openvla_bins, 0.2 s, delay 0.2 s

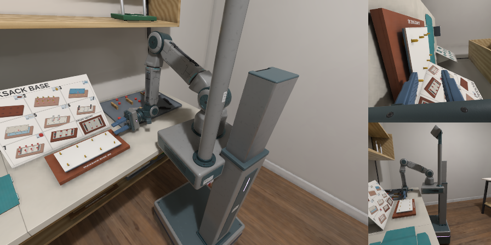R -341 30 840, -67 47 -57, 0 -78 -63, 38. Base. Camera 593, 8 -82 -56

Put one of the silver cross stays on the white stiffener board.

130 110 118 128 128 128 88 128 128 128
